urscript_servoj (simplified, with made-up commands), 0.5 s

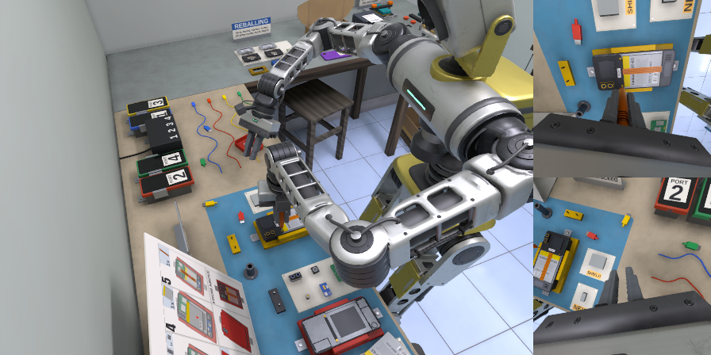R joints 46 71 -62 118 -113 54 8, 434 -245 910, 39 31 -87, 63 -78 0, 14. L joints 76 14 -93 95 -104 85 -16, 394 -5 891, 0 0 -100, -99 14 0, 14. Torso joints 448. Base. Camera 523 553 1615, -12 -69 -71, -98 20 -3
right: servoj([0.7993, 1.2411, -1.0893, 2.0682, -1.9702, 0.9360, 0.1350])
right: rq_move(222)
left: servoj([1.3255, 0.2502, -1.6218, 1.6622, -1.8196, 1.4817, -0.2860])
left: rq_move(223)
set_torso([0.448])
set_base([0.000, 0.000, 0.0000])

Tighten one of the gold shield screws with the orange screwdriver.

left: servoj([1.2484, 0.2504, -1.5358, 1.6608, -1.8864, 1.5519, 0.8004])
left: rq_move(255)
